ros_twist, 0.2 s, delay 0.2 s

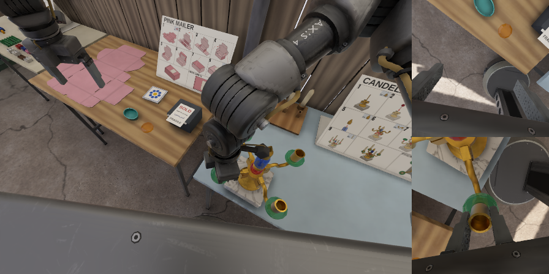R 300 -11 177, 1 0 -100, -95 -31 -1, 29. L 474 422 314, 0 0 -100, 0 -100 0, 110. Base. Camera 119 9 634, 54 7 -84, 12 -99 0

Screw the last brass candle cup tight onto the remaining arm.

right_twist: {linear: {x: 0.000, y: 0.000, z: 0.000}, angular: {x: 0.02, y: -0.01, z: -1.13}}
right_gripper: {position: 0.000}
left_twist: {linear: {x: 0.000, y: 0.000, z: 0.000}, angular: {x: 0.00, y: 0.00, z: 0.00}}
left_gripper: {position: 0.110}
cmd_vel: {linear: {x: 0.000, y: 0.000}, angular: {z: 0.00}}
